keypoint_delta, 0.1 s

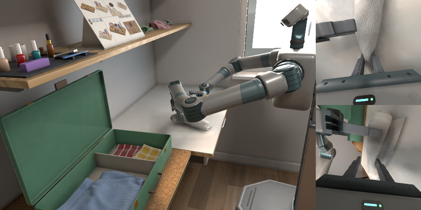R 205 669 1434, -35 37 -86, 14 93 35, 58. L 107 694 1454, 13 94 32, -36 34 -87, 25. Base. Camera 738, -2 38 93, 100 7 0

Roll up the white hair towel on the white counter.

R518474530506508498503513510 L500500500502498504499501496 B500500500
